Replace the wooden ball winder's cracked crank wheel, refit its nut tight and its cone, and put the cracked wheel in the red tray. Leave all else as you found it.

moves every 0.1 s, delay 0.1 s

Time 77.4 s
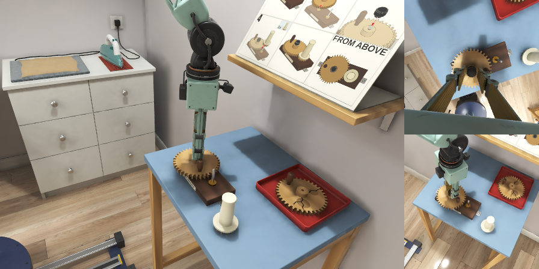C532 R505626426500600500509500400039e429451416

R500500500500460500500
R500500500500460500500
R500500500500460500500
R500500500500459500500
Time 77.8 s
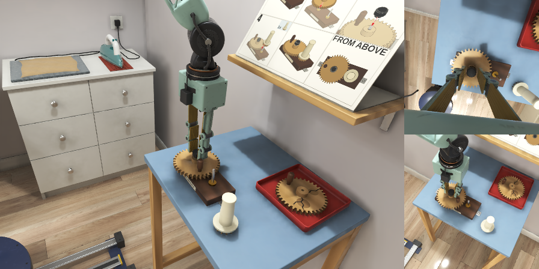C532 R505626426500600500565500424039e429451416

R499499500500459500500
R500500500500459500500
R500500500500460500500
R500500500500460500500
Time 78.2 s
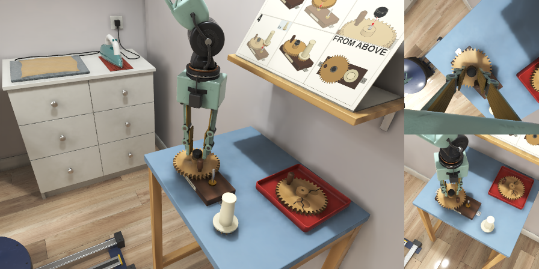C532 R505625426500600500597500477039e429451416

R500500500500459500500
R500500500500459500500
R500500500500460500500
R500499500500460500500
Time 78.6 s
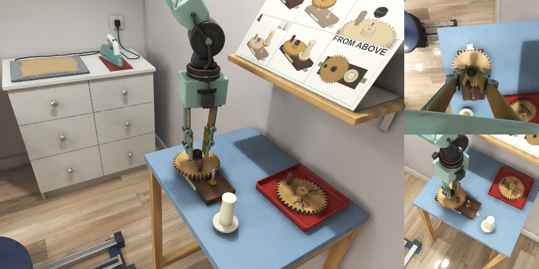C532 R505626426500600500592500538039e429451416

R500499500500461500500
R500500500500467500500
R500500500500476500500
R500500500500487500500
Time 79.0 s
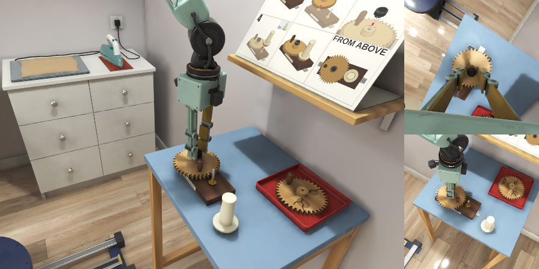C532 R505625426500600500557500582039e429451417

hold
hold
R499500500500501500481
hold
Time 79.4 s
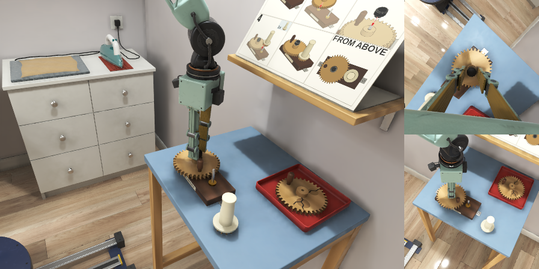C532 R505625426500600500547500588039e429451417

R500500500500500500500
hold
hold
hold
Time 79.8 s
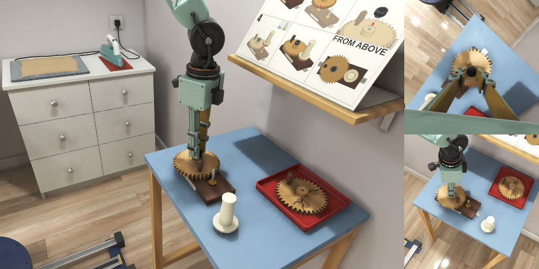C532 R505625426500600500547500588029e429451417

R500501500500502500500
R500501500500509500500
R500501500500519500500
R500501500500530500500
R500501500500537500500
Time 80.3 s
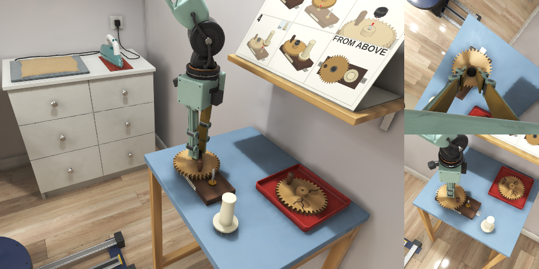C532 R505625426500600500560500580029e429451417

R500501500500540500500
R500501500500540500500
R500501499500541500500
R500501499500541500500
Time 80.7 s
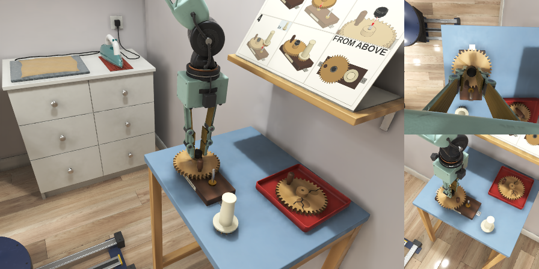C532 R505625426500600500594500533029e429451417

R500501500500540500500
R500501500500540500500
R500501500500541500500
R500501499500541500500
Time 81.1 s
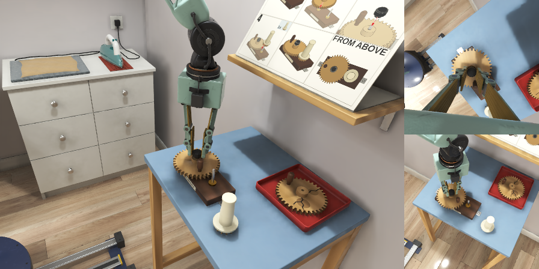C532 R505625426500600500596500472029e429451417

R500501499500541500500
R500501500500540500500
R500501500500540500500
R500501500500541500500
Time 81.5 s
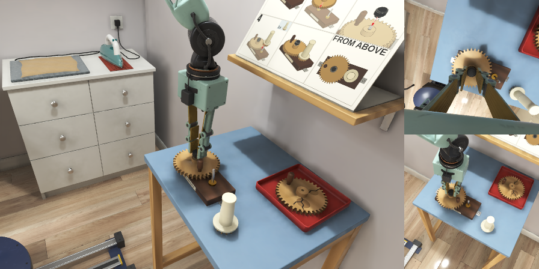C532 R505625426500600500561500421029e429451416

R500501500500541500500
R500501500500540500500
R500501500500540500500
R500501500500541500500
